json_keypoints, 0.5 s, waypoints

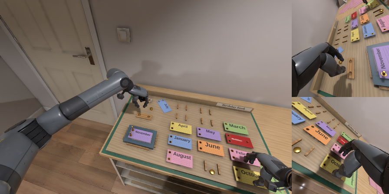R 301 -420 73, 0 0 -100, 97 -23 0, 64, tips 17 6 123, 27 87 125, 6 87 125, -13 40 66. L 602 43 123, 0 0 -100, -28 96 0, 7, tips 17 -29 123, 25 -63 125, 6 -44 75, -13 -40 67. Base. Camera 132 2 624, 73 2 -68, 3 -100 0
{"right": {"points": [301.3, -420.4, 192.7, 259.8, -410.6, 72.9, 341.7, -429.8, 72.5], "thumb": [16.8, 6.3, 123.5], "index": [27.2, 86.7, 124.5], "middle": [5.6, 87.3, 125.0], "ring": [-13.1, 40.0, 66.4]}, "left": {"points": [601.7, 43.6, 242.6, 597.7, 56.3, 122.6, 605.4, 30.1, 122.7], "thumb": [17.0, -29.5, 123.1], "index": [24.9, -62.9, 125.1], "middle": [5.6, -43.6, 75.0], "ring": [-13.1, -39.9, 66.9]}, "base": [0.0, 0.0, 0.000]}

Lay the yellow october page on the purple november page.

{"right": {"points": [296.7, -433.7, 177.8, 255.2, -423.8, 58.1, 336.8, -442.9, 57.6], "thumb": [16.7, 5.8, 123.5], "index": [27.3, 86.5, 124.5], "middle": [5.6, 87.2, 125.0], "ring": [-13.1, 40.0, 66.5]}, "left": {"points": [602.3, 43.9, 242.3, 598.2, 56.8, 122.2, 606.0, 30.3, 122.3], "thumb": [17.0, -28.8, 123.1], "index": [25.3, -62.9, 125.1], "middle": [5.6, -44.2, 74.4], "ring": [-13.3, -40.3, 66.4]}, "base": [-0.1, 0.0, 0.000]}
